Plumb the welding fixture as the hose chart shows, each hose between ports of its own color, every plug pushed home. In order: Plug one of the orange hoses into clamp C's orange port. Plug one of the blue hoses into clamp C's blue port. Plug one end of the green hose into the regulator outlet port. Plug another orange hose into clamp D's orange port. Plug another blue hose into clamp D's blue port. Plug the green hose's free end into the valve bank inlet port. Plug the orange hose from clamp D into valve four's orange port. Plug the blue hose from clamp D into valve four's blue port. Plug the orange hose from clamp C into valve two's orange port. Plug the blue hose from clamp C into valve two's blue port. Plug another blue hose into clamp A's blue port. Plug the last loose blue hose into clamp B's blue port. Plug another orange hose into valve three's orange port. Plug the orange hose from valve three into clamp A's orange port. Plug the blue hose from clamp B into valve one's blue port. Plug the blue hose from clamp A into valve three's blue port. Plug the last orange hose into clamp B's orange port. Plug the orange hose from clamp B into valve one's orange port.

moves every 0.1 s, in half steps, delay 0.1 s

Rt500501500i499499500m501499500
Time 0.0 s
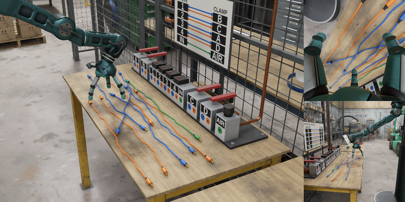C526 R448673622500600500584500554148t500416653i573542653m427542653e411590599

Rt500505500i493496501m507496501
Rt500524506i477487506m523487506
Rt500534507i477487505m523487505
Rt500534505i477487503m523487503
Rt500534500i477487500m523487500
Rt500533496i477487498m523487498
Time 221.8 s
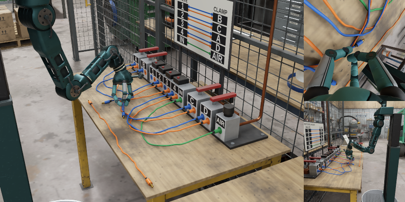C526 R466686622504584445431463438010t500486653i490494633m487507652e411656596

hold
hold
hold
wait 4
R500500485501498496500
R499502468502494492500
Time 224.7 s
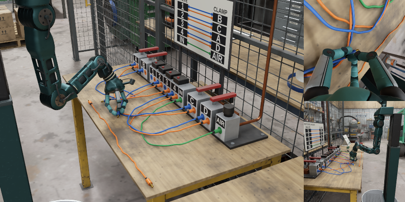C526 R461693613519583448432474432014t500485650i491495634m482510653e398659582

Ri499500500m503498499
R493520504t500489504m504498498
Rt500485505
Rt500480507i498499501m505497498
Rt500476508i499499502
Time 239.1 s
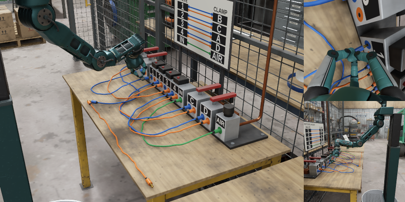C526 R487684695535590527588479457004t500492651i490494634m490506650e437633624

R510500503
R508500502
hold
R505498504
hold
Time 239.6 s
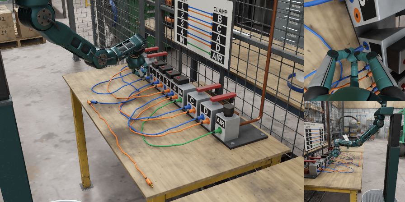C526 R488684696535590527588479457004t500492651i490494634m490506650e438631625

hold
hold
R511498505
R517496507
R522494511
R524498511
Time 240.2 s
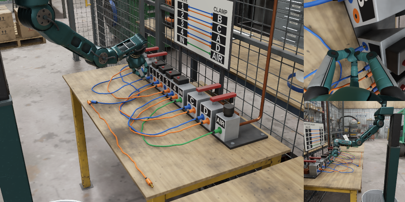C526 R489683696535590527588479457004t500492651i490494634m490506650e440629625

R529494515
R533492516
R533492516
R523494513
R516494509
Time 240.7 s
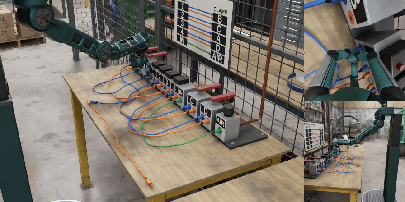C526 R492683698533591526588480457004t500493651i490494633m489506651e443624628

R507496504
R498498499
R493500496
R493500496
hold
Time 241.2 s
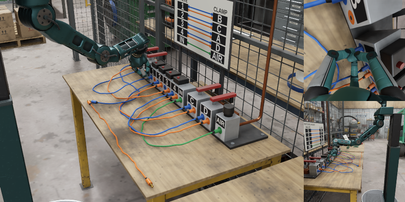C526 R491683697535590527588479456004t500493650i490494633m489506650e441628626

R494500500
hold
hold
Rt500491504m497502499
Rt500478504m491505499
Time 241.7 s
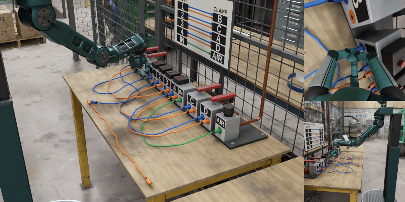C526 R491683697535590527587479456002t500494650i490494633m491505650e440629626

Rt500481503m491505499
Rt500485501m492504501
R502500499t500503499m500500502
Rt500509499m504497502
Rt500511499m506497502
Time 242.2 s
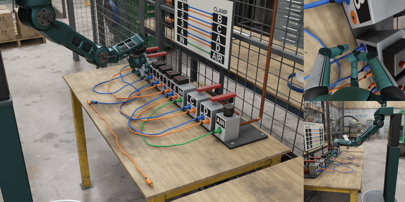C526 R490683697535590527588479457020t500476653i490494634m483510650e440629626

Rm504498502
Rt500503500
Rt500502500
Rt500501500
hold
R498498499
R491488495
